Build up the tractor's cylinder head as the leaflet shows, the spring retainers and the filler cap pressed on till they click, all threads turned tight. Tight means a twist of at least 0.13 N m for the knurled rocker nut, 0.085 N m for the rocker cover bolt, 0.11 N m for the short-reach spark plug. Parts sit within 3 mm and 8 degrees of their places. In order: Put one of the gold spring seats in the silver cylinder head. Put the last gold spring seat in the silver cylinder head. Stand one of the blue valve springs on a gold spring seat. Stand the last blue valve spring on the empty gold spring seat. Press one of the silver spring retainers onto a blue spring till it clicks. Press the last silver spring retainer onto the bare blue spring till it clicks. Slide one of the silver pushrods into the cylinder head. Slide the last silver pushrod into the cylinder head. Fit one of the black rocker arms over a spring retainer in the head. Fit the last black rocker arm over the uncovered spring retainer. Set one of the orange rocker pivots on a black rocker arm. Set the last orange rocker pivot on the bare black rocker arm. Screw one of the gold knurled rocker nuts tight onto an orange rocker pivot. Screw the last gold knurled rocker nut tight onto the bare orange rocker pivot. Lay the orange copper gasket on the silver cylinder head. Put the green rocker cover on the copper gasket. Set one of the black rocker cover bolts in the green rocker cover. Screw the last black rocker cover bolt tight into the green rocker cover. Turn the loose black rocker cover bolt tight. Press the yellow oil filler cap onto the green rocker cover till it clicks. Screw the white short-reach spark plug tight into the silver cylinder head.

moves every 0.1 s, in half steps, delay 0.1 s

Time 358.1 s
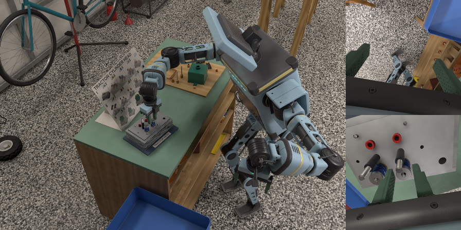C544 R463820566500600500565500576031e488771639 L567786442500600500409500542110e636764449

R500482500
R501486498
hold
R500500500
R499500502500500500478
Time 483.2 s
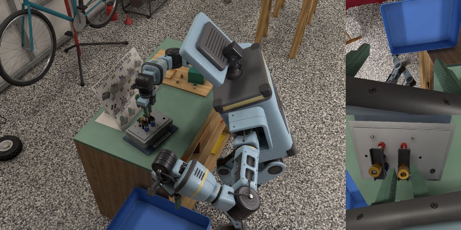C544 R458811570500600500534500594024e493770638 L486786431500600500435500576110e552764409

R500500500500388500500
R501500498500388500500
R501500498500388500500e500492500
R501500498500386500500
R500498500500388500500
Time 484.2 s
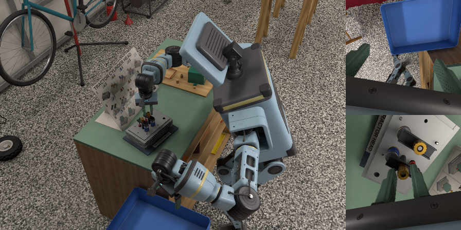C544 R458810570500600500403500474024e493768638 L486786431500600500435500576110e552764409

R502500501500388500500e500494500
R500500500500388500500
R500500500500388500500
R502502501500388500500
R502500501499386502500e500494504
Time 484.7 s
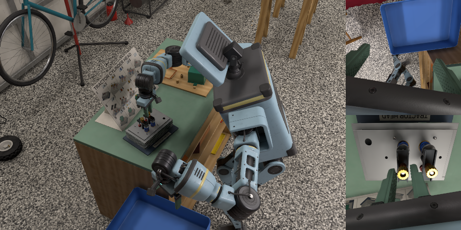C544 R459811570501600500463500407024e493767638 L486786431500600500435500576110e552764409

R499500502499388502500
R499498502500388500500
R499498502500390500500
R500500500500410500500
R500500500500438500484e501494503
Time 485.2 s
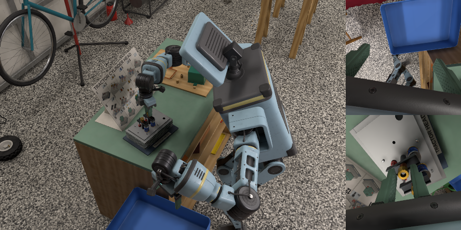C544 R459810570500600500561500421024e493767638 L486786431500600500435500576110e552764409

R500500500500488500500
R501500498500536500500
R501500498500576500500
R501500498500600500500
R501500498500610500500e500498500
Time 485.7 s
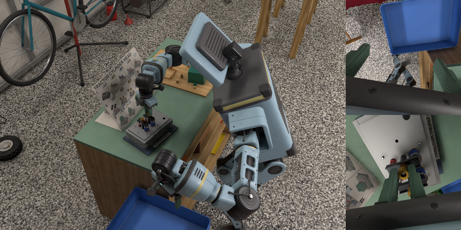C544 R459811570500600500559500419018e493767638 L486786431500600500435500576110e552764409

R501500498500612500500
R501500498500612500500
R499500497500614500500
R499500497500614500500e499500497
R499500497500612500500
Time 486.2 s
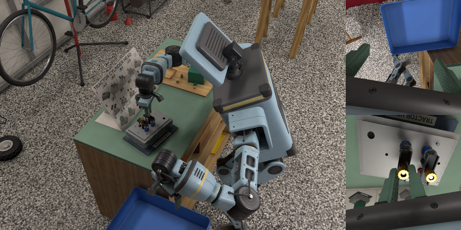C544 R459811570500600500461500408018e493768638 L486786431500600500435500576110e552764409

R499500497500612500500
R498500499500614500500
R498500499500612500500e500498500
R498500499500612500500
R498500499500612500500
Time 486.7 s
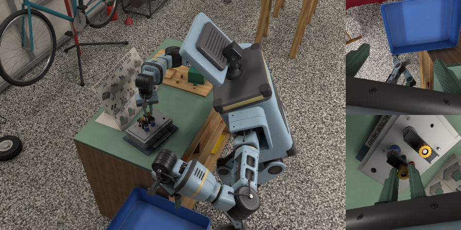C544 R458811570500600500401500488018e493768638 L486786431500600500435500576110e552764409

R498500499500612500500
R498500499500612500500e500500500
R497500501500612500500
R499500502500614500500
R499500502500614500500
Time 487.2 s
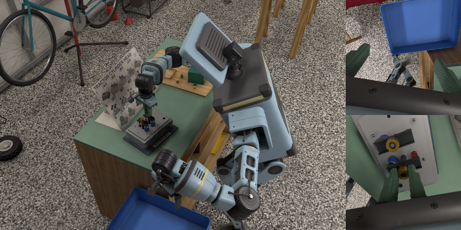C544 R458811570500600500447500585018e493769638 L486786431500600500435500576110e552764409

R499500502500612500500e500500500
R499500502500614500500
R500500500500614500500
R502500501500612500500
R502500501500610500500e500500500
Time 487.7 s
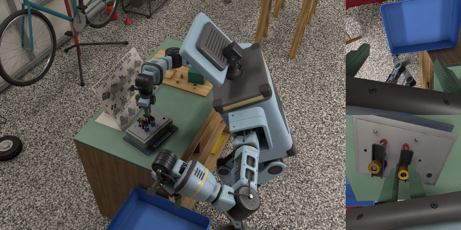C544 R458811570500600500547500588018e493771638 L486786431500600500435500576110e552764409

R502500501500612500500
R502500501500614500500
R502500501500608500500
R502500501500590500500
R502500501500564500500e500500500
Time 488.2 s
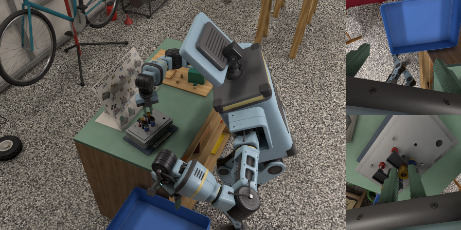C544 R458811571500600500600500507018e493772638 L486786431500600500435500576110e552764409

R502500501500536500500
hold
hold
hold
R500500500500476500510
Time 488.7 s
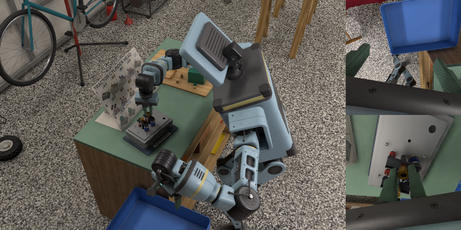C544 R458811571500600500599500485018e493772638 L486786431500600500435500576110e552764409

R500500500500450500507
R500500500500420500500
R500500500500398500500
R500500500500390500500e499490502
R500500500500388500500
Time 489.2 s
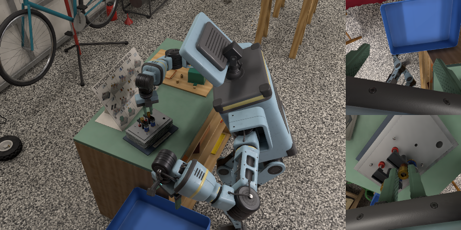C544 R458811570500600500588500547025e493771638 L486786431500600500435500576110e552764409

R498500499500388500500
R498500499500388500500
R498500499500386500500e500490500
R500500500500388500500
R500500500500388500500
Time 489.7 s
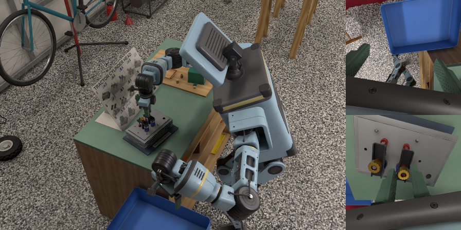C544 R458811570500600500514500599025e493770638 L486786431500600500435500576110e552764409

R501502498500388500500
R499500497500386500500e499492497
R501500498500388500500
R501498498500388500500
R500500500500388500500
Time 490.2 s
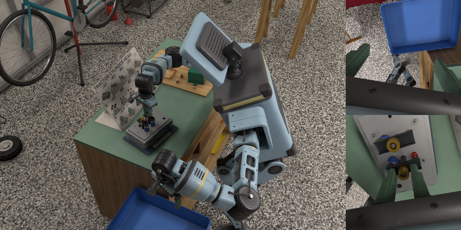C544 R458811570500600500416500554025e493769638 L486786431500600500435500576110e552764409

R500500500500388500500e498494499
R502500501500386500500
R502498501500388500500
R502498501499386502500
R500502500499388502500e501494503
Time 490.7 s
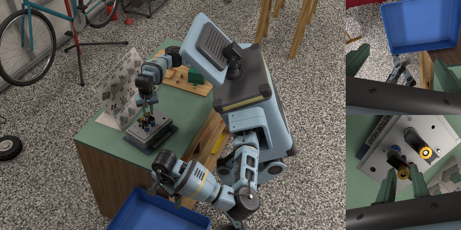C544 R458811570500600500411500455025e493768638 L486786431500600500435500576110e552764409

R500502500500388500500
R500500500500388500500
R502500501500388500500
R502500501500386500500e501494503
R502500501500388500500
